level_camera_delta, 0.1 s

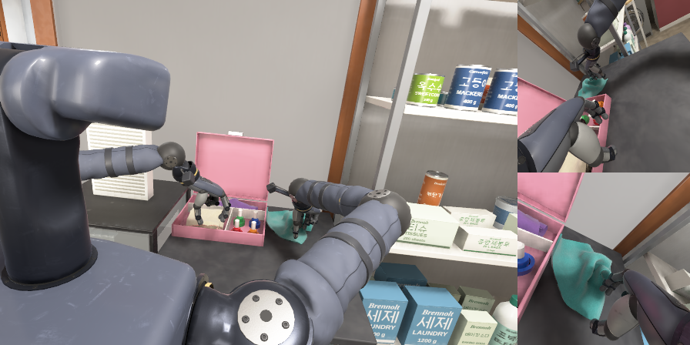R 188 502 873, 1 100 3, 45 -3 89, 52, tips 15 13 124, 24 80 125, 7 81 125, -10 40 66, -21 39 60. L -100 414 743, 3 100 2, -89 3 -46, 49, tips 15 -15 124, 24 -79 125, 6 -79 125, -10 -40 66, -22 -39 60. Base. Camera 545, 3 33 94, 100 -9 0

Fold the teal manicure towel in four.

R500510500500500500500t500500500i500500500m500500500l500500500 L508502490499517499501t500501500i500500500m500499500l500500500 B500500500
